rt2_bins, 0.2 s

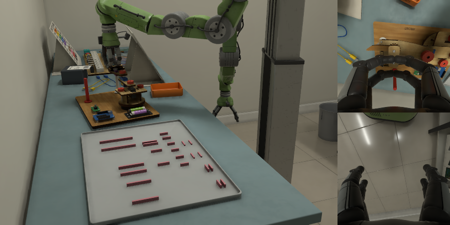R 70 -458 518, 0 0 -100, 99 13 0, 126, tips 18 -74 147, 18 74 147, -18 74 147, -18 -74 147. L 600 36 969, 0 0 -100, -51 86 0, 0, tips 19 7 130, 18 -5 130, -18 -6 131, -18 6 131. Base. Camera 246 1480 1314, 8 -93 -36, -100 -7 -3

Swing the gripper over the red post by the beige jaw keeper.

0 128 128 128 128 128 128 0 128 128 128 128 128 128 128 128 128 128 128 128 128 127 127 128 128 128 255 128 128 128 128 128 128 128 129 128 128 127 127 128 128 128
